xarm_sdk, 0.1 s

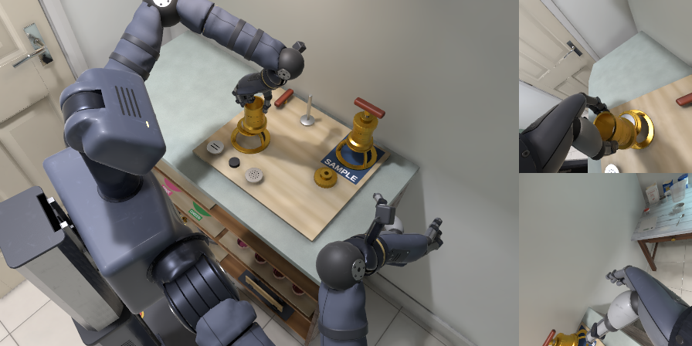R 456 -331 352, 75 56 -36, 51 -83 -22, 96, tips 15 -12 123, 21 106 124, 4 106 125, -13 107 122, -28 104 102. L 490 200 185, 0 -1 -100, 41 -91 1, 50, tips 15 -14 125, 24 -79 125, 6 -80 126, -10 -42 56, -22 -42 51. Base. Camera -1 -492 1030, 35 47 -81, 80 -59 0
right.set_servo_cartesian([456.1, -331.0, 351.9, -147.8, -65.1, 2.1])
right.set_gripper_position(850)
right.move_thumb(14.9, -12.0, 123.1)
right.move_index(21.1, 105.6, 124.2)
right.move_middle(3.9, 106.3, 125.3)
right.move_ring(-12.6, 106.7, 121.6)
right.move_little(-28.2, 104.4, 102.2)
left.set_servo_cartesian([489.6, 200.1, 185.2, 179.6, 0.1, 24.4])
left.set_gripper_position(443)
left.move_thumb(14.5, -14.3, 124.6)
left.move_index(23.6, -78.8, 125.5)
left.move_middle(5.6, -79.8, 125.6)
left.move_ring(-10.4, -42.2, 56.2)
left.move_little(-21.9, -41.8, 51.0)
base.move(0.0, 0.0, 0.0)

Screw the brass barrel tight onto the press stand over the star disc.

right.set_servo_cartesian([455.6, -331.2, 351.7, -147.9, -65.1, 2.1])
left.set_servo_cartesian([492.4, 224.3, 178.1, 180.0, -0.2, 28.4])
left.set_gripper_position(311)
left.move_thumb(16.1, -44.4, 117.7)
left.move_index(21.9, -62.9, 122.5)
left.move_middle(5.7, -63.7, 121.5)
left.move_ring(-10.6, -42.0, 56.2)
left.move_little(-21.4, -41.1, 51.1)
base.move(-0.1, 0.0, 0.0)
